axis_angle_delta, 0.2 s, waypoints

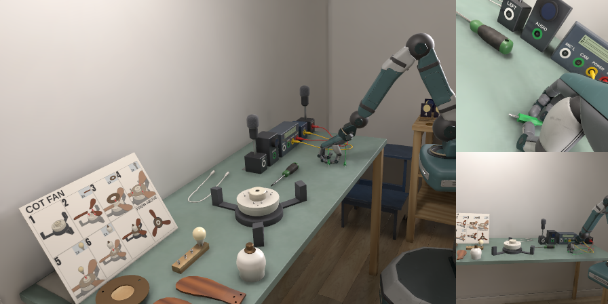R 521 -13 -4, 7 18 -98, 94 -33 0, 3, tips 17 32 107, 18 57 109, 7 43 74. Base. Camera 463 1680 746, 27 -89 -37, -96 -25 -10

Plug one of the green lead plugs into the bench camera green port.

position: 0.0 0.0 0.2; rotation: -0.81 0.13 -0.57 0.1; gripper: 0.0; thumb: 0.2 1.6 -0.9; index: 0.3 -1.4 -1.1; middle: 0.0 0.0 -0.4
